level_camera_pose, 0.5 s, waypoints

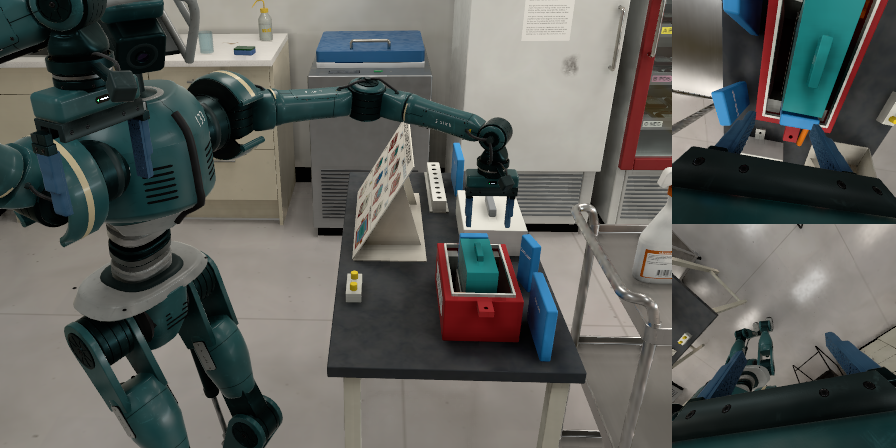R -276 309 708, 0 100 0, -53 0 -85, 110. L 331 695 1342, 1 100 0, -100 1 10, 76. Base. Camera 880, -1 46 89, 100 2 0
R431577427500600500447500415110 L583674585501600500400501510076 B500500500

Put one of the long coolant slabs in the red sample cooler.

B545565443
